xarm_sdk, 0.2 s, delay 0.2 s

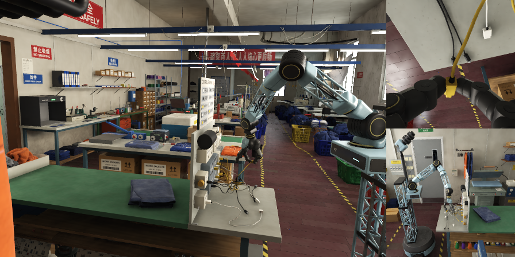R 561 -334 232, -17 -30 -94, 86 -51 1, 7, tips 0 -16 175, 30 95 176, 0 14 178, -30 94 176. Base. Camera 876 1412 702, 4 -99 -15, -100 -5 3
arm.set_servo_cartesian([561.1, -334.4, 232.3, 179.6, 20.5, 59.5])
arm.set_gripper_position(40)
arm.move_thumb(0.0, -16.3, 175.3)
arm.move_index(30.3, 94.9, 176.4)
arm.move_middle(0.0, 14.2, 177.9)
arm.move_ring(-30.3, 94.5, 176.5)
base.move(0.0, 0.0, 0.0)

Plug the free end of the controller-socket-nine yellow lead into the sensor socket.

arm.set_servo_cartesian([558.0, -342.8, 239.0, 179.5, 21.3, 59.4])
arm.set_gripper_position(0)
arm.move_thumb(0.0, 4.8, 165.2)
arm.move_index(30.3, 95.1, 176.2)
arm.move_middle(0.0, -20.7, 159.0)
arm.move_ring(-30.3, 95.1, 176.0)
base.move(-0.1, 0.0, 0.0)
